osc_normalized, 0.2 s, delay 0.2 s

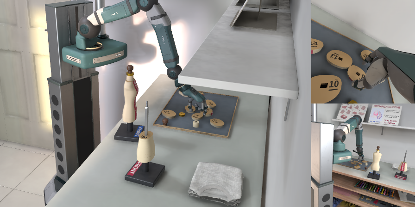R 585 242 42, -2 18 -98, 99 16 1, 38, tips 15 11 125, 15 83 125, 6 44 75. Base. Camera 1542 -1178 861, -60 68 -42, 74 67 3

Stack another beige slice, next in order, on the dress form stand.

[-0.001, 0.001, -0.034, 0.000, 0.000, 0.000, 0.36, -0.001, 0.033, 0.000, 0.000, -0.028, 0.000, 0.000, 0.000, 0.000, 0.000, 0.000, 0.000]
